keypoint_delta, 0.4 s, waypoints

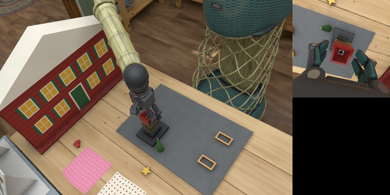R -138 841 576, 1 100 -1, -76 1 64, 80. Base. Camera 992, -13 78 61, 99 17 0

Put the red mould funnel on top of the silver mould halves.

R505453506499500499499500499
